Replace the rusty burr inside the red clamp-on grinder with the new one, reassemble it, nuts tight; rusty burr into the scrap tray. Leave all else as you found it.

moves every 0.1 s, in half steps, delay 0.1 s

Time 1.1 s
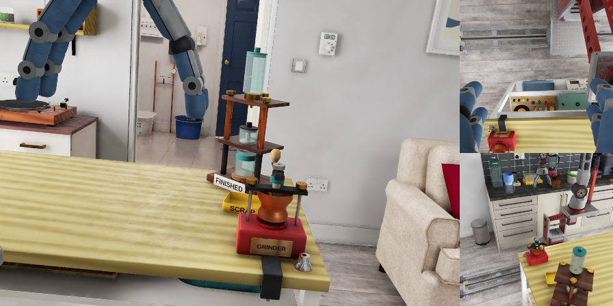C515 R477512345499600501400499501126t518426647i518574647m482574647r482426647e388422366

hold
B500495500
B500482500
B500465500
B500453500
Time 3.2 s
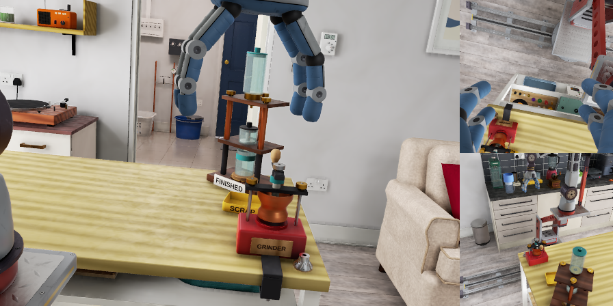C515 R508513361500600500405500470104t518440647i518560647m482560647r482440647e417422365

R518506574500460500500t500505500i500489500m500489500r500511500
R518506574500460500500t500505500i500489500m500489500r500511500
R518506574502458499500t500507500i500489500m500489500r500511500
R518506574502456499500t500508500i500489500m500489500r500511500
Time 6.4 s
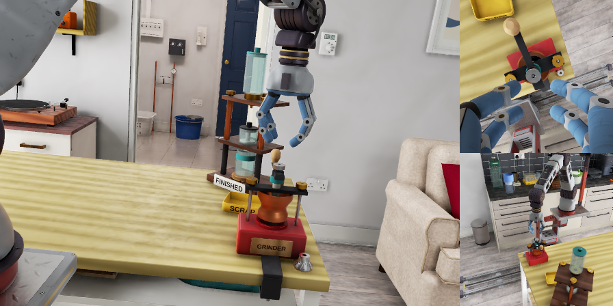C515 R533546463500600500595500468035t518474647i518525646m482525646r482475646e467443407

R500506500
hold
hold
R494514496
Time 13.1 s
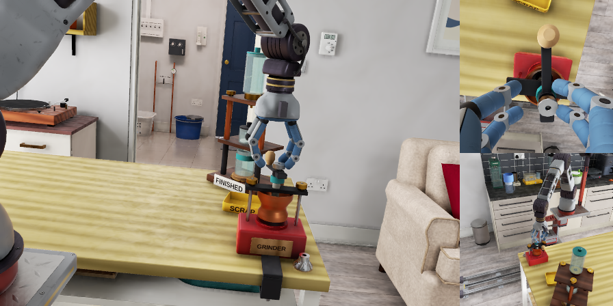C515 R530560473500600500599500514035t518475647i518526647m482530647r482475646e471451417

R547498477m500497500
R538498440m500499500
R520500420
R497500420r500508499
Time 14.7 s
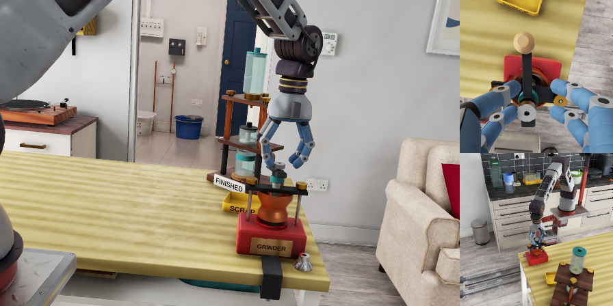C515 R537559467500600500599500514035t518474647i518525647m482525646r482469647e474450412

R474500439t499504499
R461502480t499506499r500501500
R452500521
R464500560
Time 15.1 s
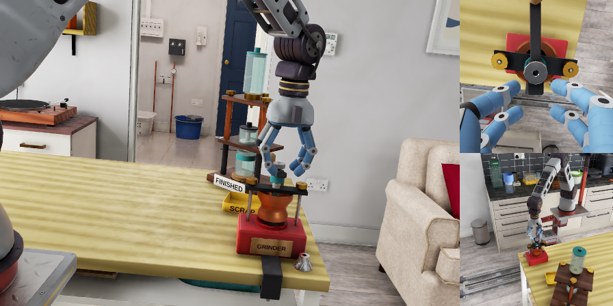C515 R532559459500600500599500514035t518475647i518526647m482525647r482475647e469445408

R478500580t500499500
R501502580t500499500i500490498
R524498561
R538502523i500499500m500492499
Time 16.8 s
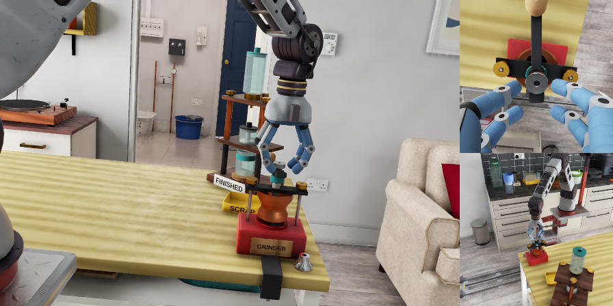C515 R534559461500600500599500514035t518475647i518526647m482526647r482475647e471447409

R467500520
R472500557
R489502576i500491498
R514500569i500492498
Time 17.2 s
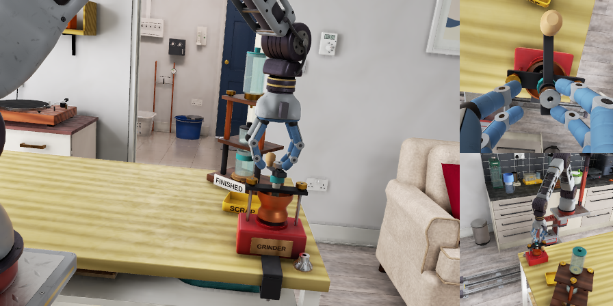C515 R529559467500600499599500514038t518475647i518529647m482530647r482475647e469446411

R531502544i500498499m500492499
R547500500m500494499
R544498457m500498500
R529500428
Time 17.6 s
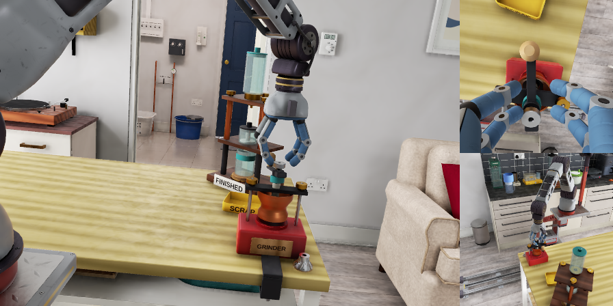C515 R536559472500600500599500514034t518475647i518525646m482525646r482468648e473452416

R511502418r500507499
R485502429r500505499
R470502458
R456500501
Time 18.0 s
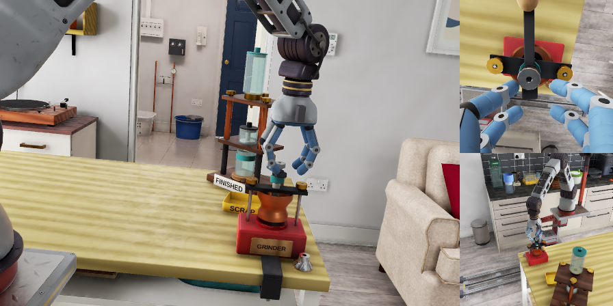C515 R535559458500600500599500514035t518474647i518525646m482525647r482475647e471446408

R456500543
R468500571
R490502572
R519502546i500494500
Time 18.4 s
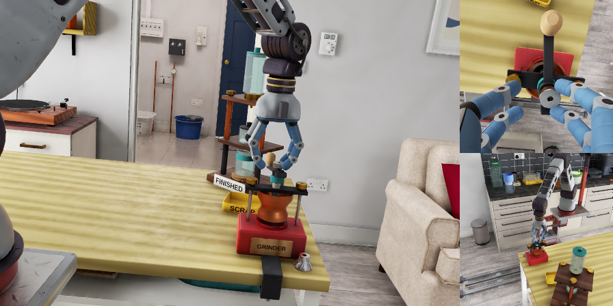C515 R529559469500600500599500514036t518475647i518527646m482532648r482475647e469447413

R526504520i500498500
R518504502m500494499
R506504494t500503500i500498500r500503500
R501506496t500507500i500494500m500495500r500507500
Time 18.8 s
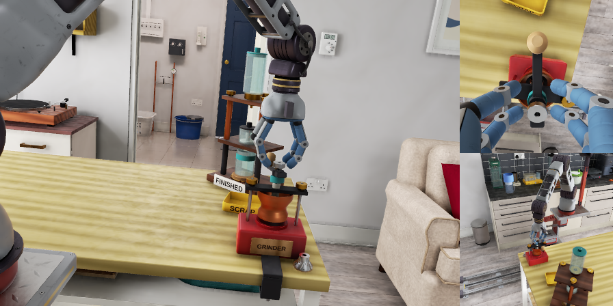C515 R533560471500600500599500514034t518475647i518525646m482525647r482475647e471450415

Rt500510500i500491500m500492500r500510500
Rt500511500i500489500m500490500r500512500
Rt500505500i500493500m500495500r500502500
Rt500505500i500495500m500500499r500499499
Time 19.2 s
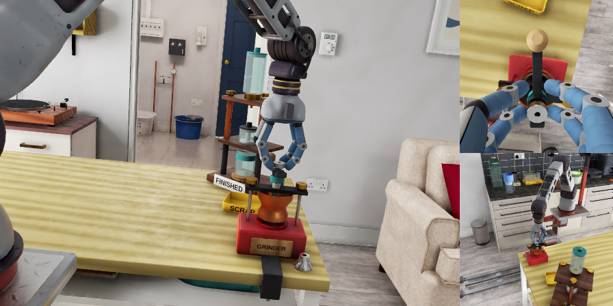C515 R533560471500600500599500514012t518487647i518515647m482521648r482481648e472450415

Rt500501499i500499499m500495498r500505498
Rt500505498i500494497m500489496r500512496
Rt500508496i500489495m500483494r500518494
Rt500510496i500486494m500479493r500521493
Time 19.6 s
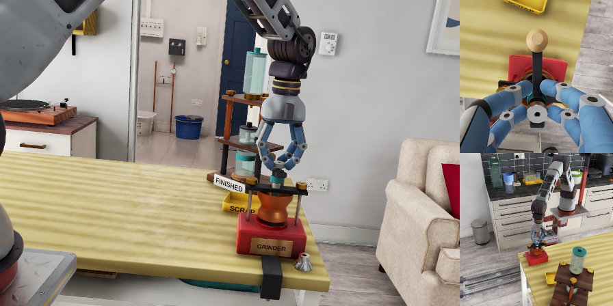C515 R533560471500600500599500514002t518491645i518509644m482520647r482482647e472450415

Rt500507497
Rt500502500i500497499m500484495r500515495
Rt500496502i500505502m500492498r500507498
hold
R500498500i500503501r500508497
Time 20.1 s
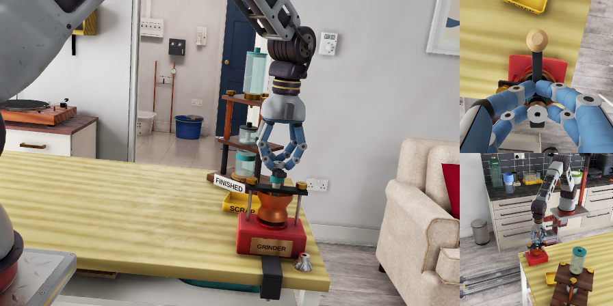C515 R533560471500600500599500514000t518492645i518508644m482520647r482482647e472450415

R500486500t500503498i500495498m500485495r500515495
R500472500t500508496i500489495m500480492r500520492
R496462499500502500500
R487464498t500504498i500494497m500481493r500519493
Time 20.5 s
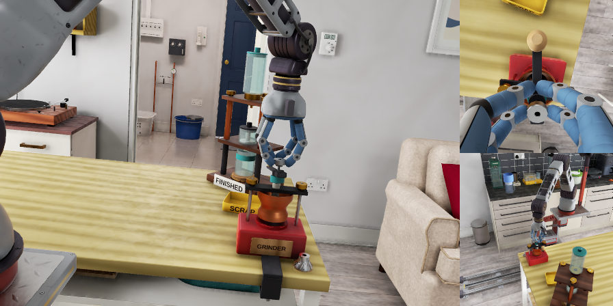C515 R533556471500600500599500514000t518493644i518506643m482520647r482482647e470448414

R475476496500502500500t500497502i500504502m500492498r500508498
R464494496500504500500t500496502i500505502
R451514494t500497501
R440528492500504500500t500501499i500499499m500488496r500512495
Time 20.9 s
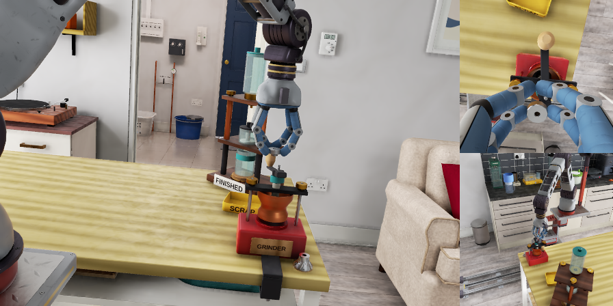C515 R527553470500600500599500511002t518491645i518509644m482520647r482482648e465445412

R432536488t500506497i500491497m500482494r500519493
R428540490500504500500t500508496i500489495m500480492r500521491
R428542490500504500500t500506497r500520492
R428544490500504500500t500501500i500499500m500486495r500513495
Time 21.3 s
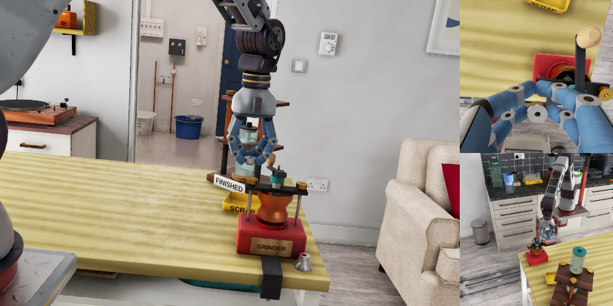C515 R513561468500600500600500509000t518493644i518505643m482520647r482483647e459441411

R432548488501504502500t500496502i500505502m500492498r500507498
R435554490501504502500i500506502
R440558492500504500500t500498501i500503501r500509497
R445564494500504500500t500504498i500495498m500485495r500515494
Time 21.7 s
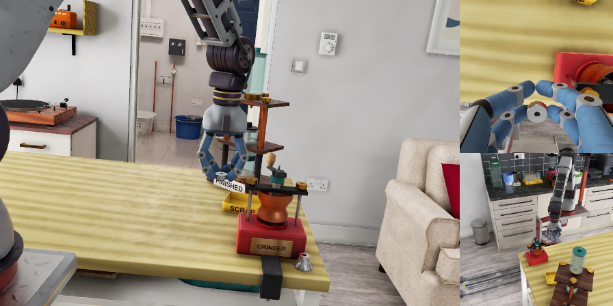C515 R499571466500600500600500506003t518490645i518509644m482520647r482482647e456441414

R453570494500504500500t500508496i500489495m500480492r500520492
R459574493501504502500r500520492
R466576495501504502500t500504498i500494497m500481493r500519493
R473578497500504500500t500497502i500504502m500492498r500508498
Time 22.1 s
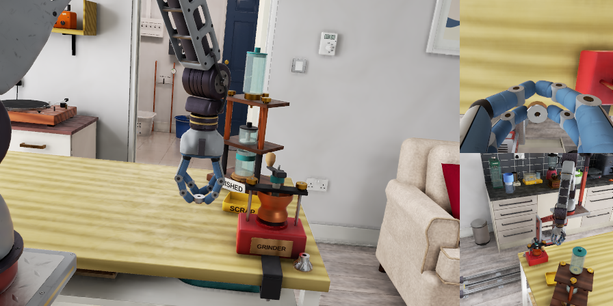C515 R489586464500600500600500503000t518494644i518506643m482519647r482482647e457446421

R482574498t500496502i500505502m500493498
R489568500500502500500
R494556500500502500500t500501499i500499499m500488496r500512496
R497544499500502500500t500506497i500491496m500482493r500518493
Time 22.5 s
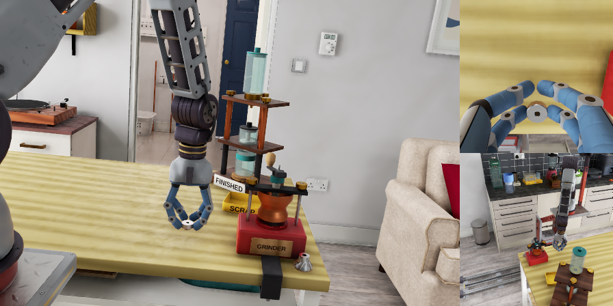C515 R486601464500600500600500501004t518490645i518510645m482520647r482482647e461454429

R500528500t500508496i500489495m500480492r500520491
R500516500t500506498r500520492
Rt500501500i500499500m500487496r500514495
R500502500t500496502i500505502m500493498r500507498
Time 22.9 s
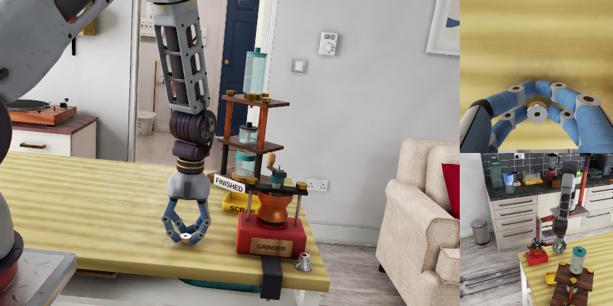C515 R485606464500600500600500500000t518493644i518505643m482520647r482483647e462457431

Ri500505502
Rt500498500i500503501m500491497r500508497
Rt500504498i500495498m500485495r500515495
Rt500508496i500489495m500480492r500520492
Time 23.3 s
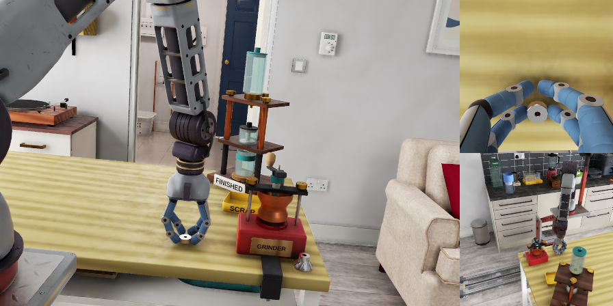C515 R485606464500600500600500500003t518490645i518510644m482520647r482482647e462457431

Rt500507497
Rt500503499i500495498m500482494r500518493
R500504500t500496502i500505502m500493498r500507498
R500508500t500495502i500506502
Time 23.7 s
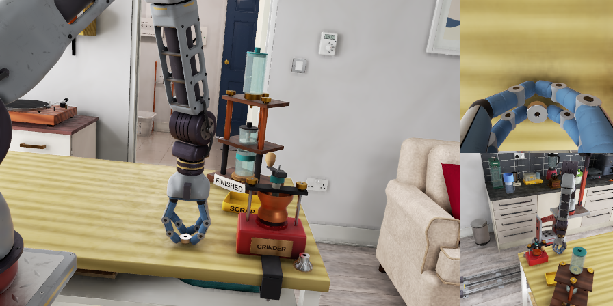C515 R485606464500600500600500500000t518493644i518506643m482520647r482483647e462457431

R500510500t500491502i500510503m500497499r500502499
R500508500t500487501i500514502m500502499r500496499
Rt500486501i500515502m500505499r500493499
Ri500511501m500505500r500492500
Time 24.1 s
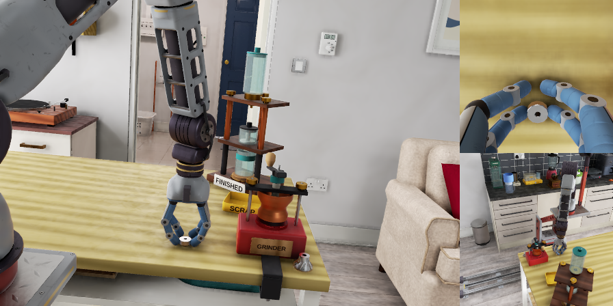C515 R485607464500600500600500500014t518484646i518515646m482521647r482482647e463458432

Rm500506500r500492500
Rt500497501i500504501r500493501
R500498500m500504501r500494501
R500484500t500498501i500503501
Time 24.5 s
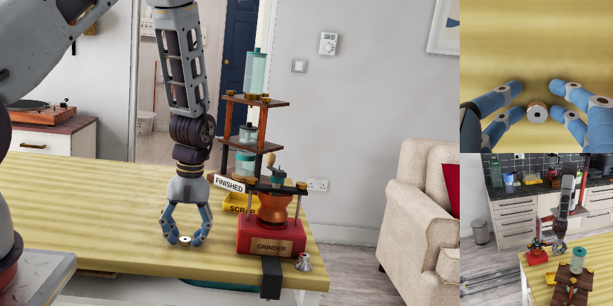C515 R485607464500600500600500500033t518475646i518524646m482526646r482474646e463458432

R500464500t500499500i500502500m500499500r500498500
R502438499i500500499m500498500r500502500
R508420499t500502500i500498500m500497500r500503500
R518404498t500503499i500496499m500497499r500503499
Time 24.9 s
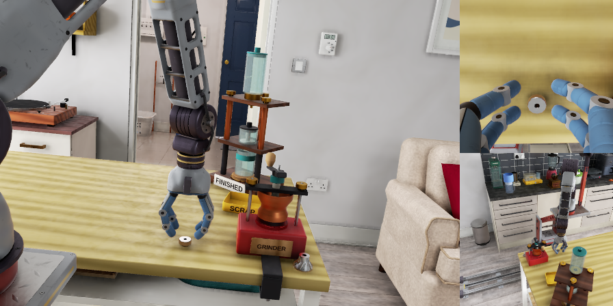C515 R486598464500600500600500500036t518474647i518526647m482526647r482472647e459450426

R529398498t500507498i500491498m500492498r500508498
R544396499t500501500i500499500m500499500r500502500
R557402499t500499501i500502501
R570412498t500497501i500504501
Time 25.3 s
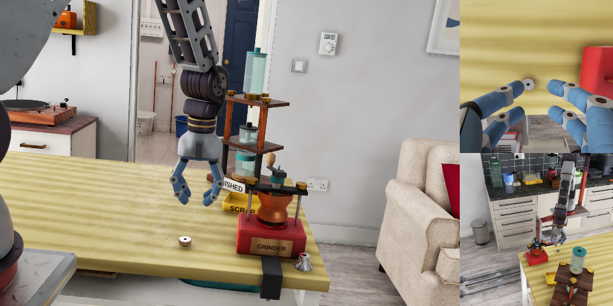C515 R493577464500600500600500501027t518478646i518521646m482522646r482477646e456441414

R582422498
R593432498
R595440498
R591450499
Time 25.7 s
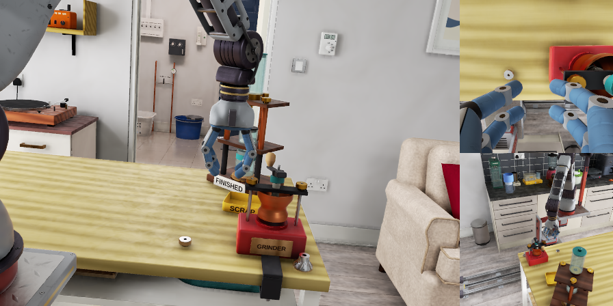C515 R510562463500600500600500500032t518476647i518524647m482524647r482476646e460440409

R585458499
R572466500
R559478500
R545492501
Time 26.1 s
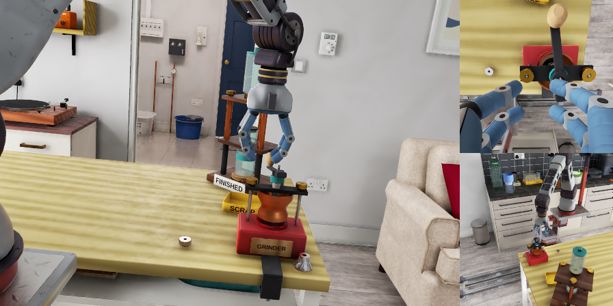C515 R527553463500600500600500501032t518476647i518524647m482524647r482476646e466443408

R532510501
R519524500
R510528498
R504522501
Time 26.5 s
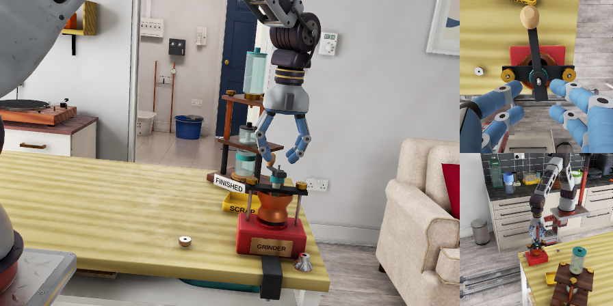C515 R533555463500600500600500501032t518476647i518524647m482524647r482476646e469446410

R501512502
R500504500
hold
hold
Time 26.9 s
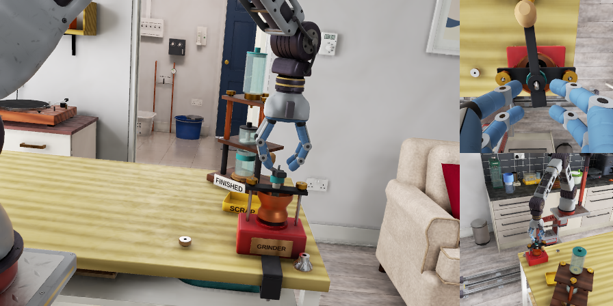C515 R533558463500600500600500501032t518476647i518524647m482524647r482476646e471447410

hold
R502504506482488498500
R503506509467478497500
R502516510474482499500
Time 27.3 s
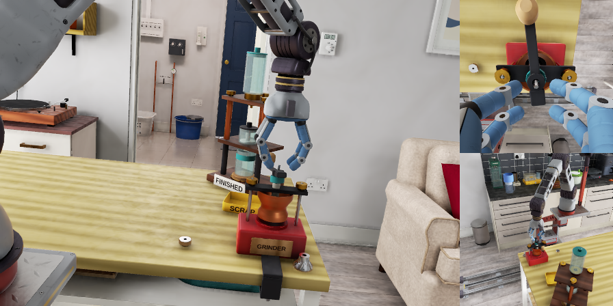C515 R534558464501600492600500506032t518476647i518524647m482524647r482476646e471448412

R501518502489492500500
R500522500
R498520501t500502500i500498500m500498500r500501500
Rt500505500i500495500m500495500r500505500
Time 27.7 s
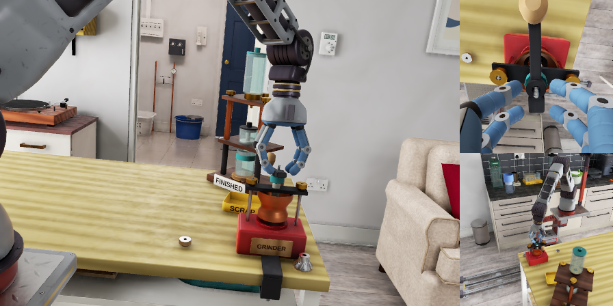C515 R534563464502599484599500512032t518476647i518524647m482524647r482476646e473453418

Rt500509500i500492500m500491500r500508500
R500500500t500511500i500489500m500489500r500511500
Rt500503499i500496499m500496499r500503499
Rt500506497i500489496m500490496r500510496
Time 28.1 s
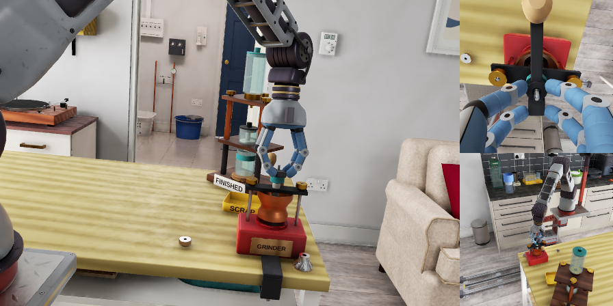C515 R534563464502599484599500512019t518483647i518518647m482517647r482482647e473453418

Rt500512494i500481491m500481491r500518492
Rt500516493i500476489m500477489r500523490
Rr500522490
Ri500478490
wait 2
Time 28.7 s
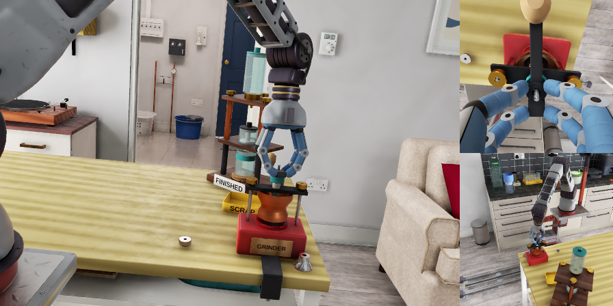C515 R534563464502599484599500512016t518484646i518516646m482516646r482484646e473453418

R499498498509500501500
R501498497515500501500
R501494496522500503500
R501494496522500503500
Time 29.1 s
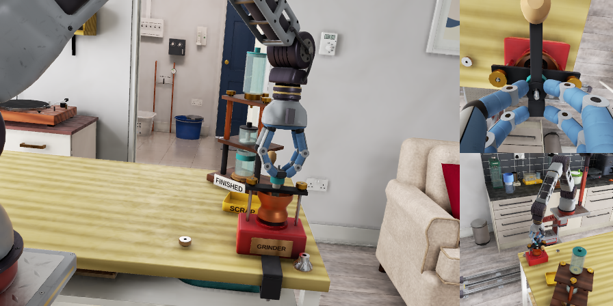C515 R534563464501600493599500512016t518484646i518516646m482516646r482484646e472450414

R501486496515500501500
R500486500
R500476500
R500466500
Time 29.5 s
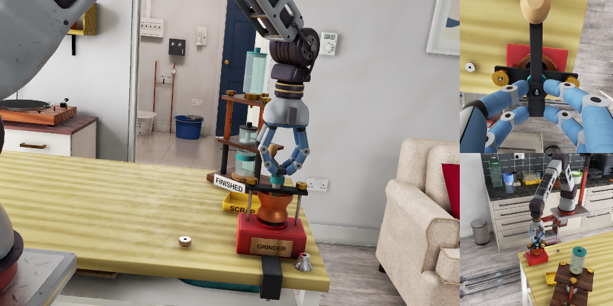C515 R534560464500600500599500512016t518484646i518516646m482516646r482484646e471448411

R501452502500504500500
R502444506501506502500
R503450514501508502500
R503466520500510500500
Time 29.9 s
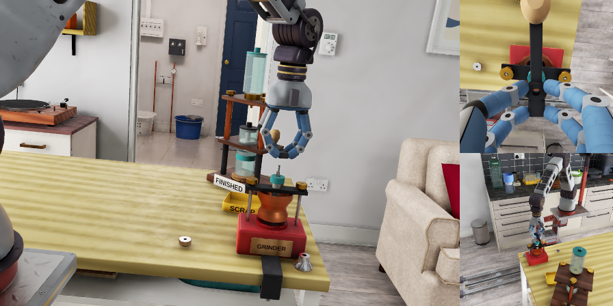C515 R534550465500600500600500508016t518484646i518516646m482516646r482484646e469445409

R502488529500512500500
R503506537500512500500
R505526549500512500500
R508540557502512499500
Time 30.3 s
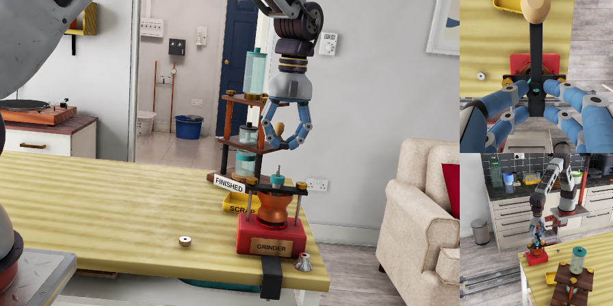C515 R535549471500600499600500501016t518484646i518516646m482516646r482484646e470447412

R508552557502514499500
R507558555502514499500
R507564549500514500500
R507568542500514500500
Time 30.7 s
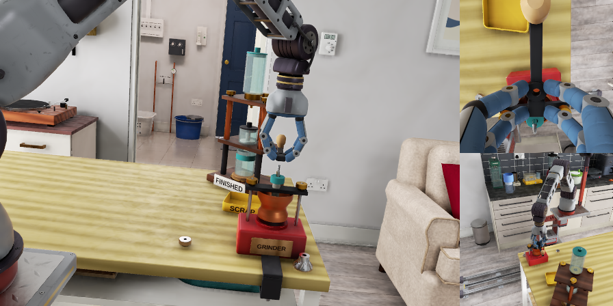C515 R536562484500600499599500490016t518484646i518516646m482516646r482484646e475459423

R505574537502514499500
R503576531502514499500
R503578526502514499500
R503578520502512499500
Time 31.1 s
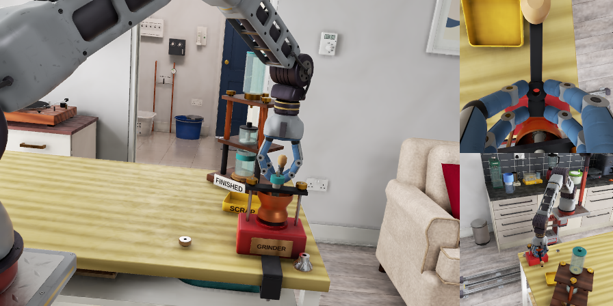C515 R537578490500600499598500479016t518484646i518516646m482516646r482484646e479470430

R504578516502512499500
R502578512502512499500
R502578510500512500500
R500570506500510500500
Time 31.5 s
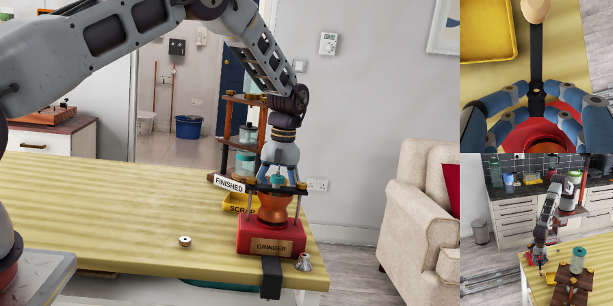C515 R538594493500600500596500471016t518484646i518516646m482516646r482484646e483480435

R499558504502508499500
R500546500502508499500
R500532500
R500520500
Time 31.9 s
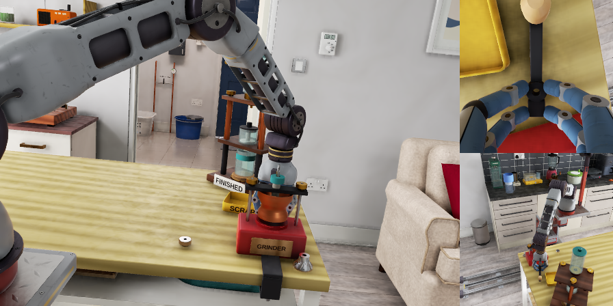C515 R537605493500600500594500466016t518484646i518516646m482516646r482484646e485486438

R500506500
R500502500
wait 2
R500502500
R500508500t500511495i500483493m500484493r500516493
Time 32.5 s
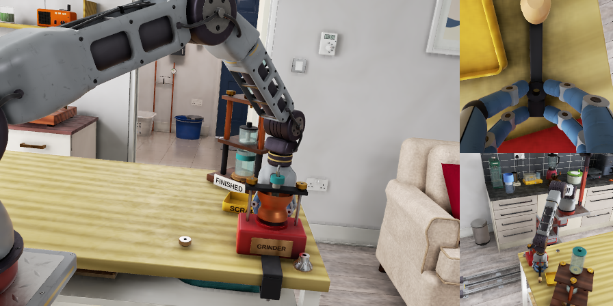C515 R537606493500600500594500466016t518484646i518516646m482516646r482484646e485487438

R500510500t500504498i500494498m500494498r500506498
R500508500t500499500i500501500m500501500r500499500
R500504500
Ri500501500
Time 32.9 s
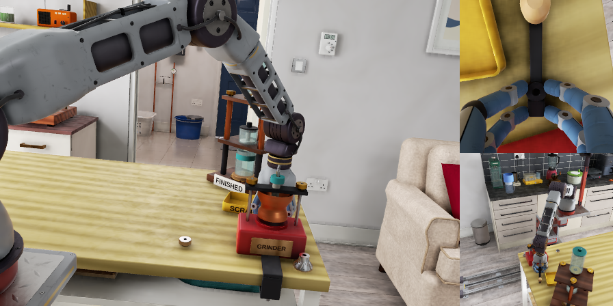C515 R537608493500600500594500466018t518483646i518517646m482517646r482482646e485488438

R500502500t500499500m500501500r500499500
Rt500497500i500502500m500502500r500497500
Rt500493500i500506500m500506500r500494500
Ri500506500
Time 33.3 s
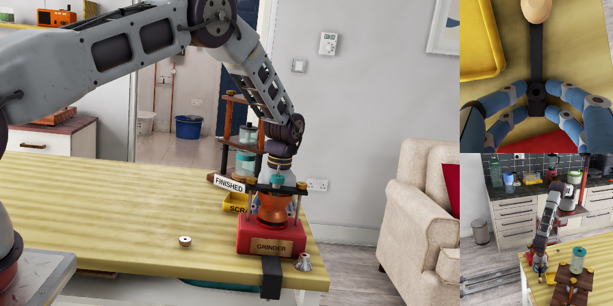C515 R537608493500600500594500466023t518481646i518519646m482519646r482480646e485488438

hold
R500492500m500503500
R500478500t500497500i500503500m500504500r500496500
R500456500500498500500
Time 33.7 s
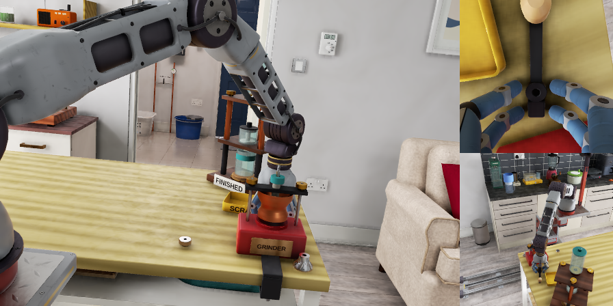C515 R537607493500600500594500466033t518475646i518525646m482524646r482476646e485487438

R499434498500492500500
R498412494500486500500
R498396490500482500500i500501500
R499386485498480501500
